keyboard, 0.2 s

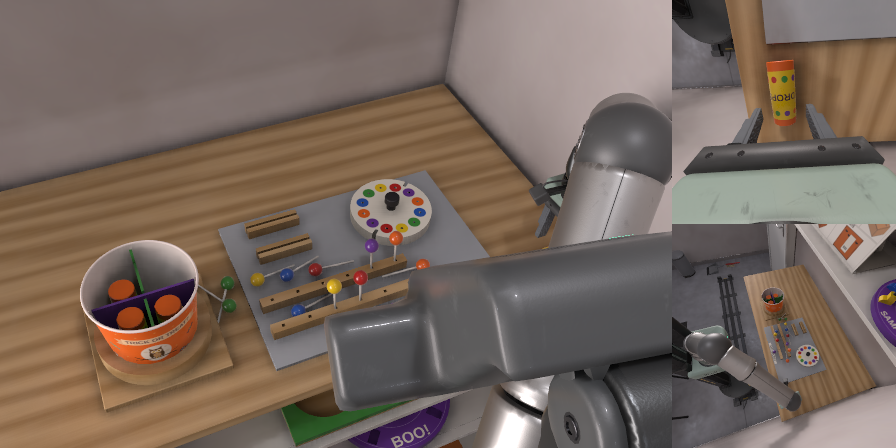R 414 889 774, -6 100 -3, -43 0 90, 62. Camera 944, 2 74 67, 100 -3 0

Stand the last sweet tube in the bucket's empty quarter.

> f7
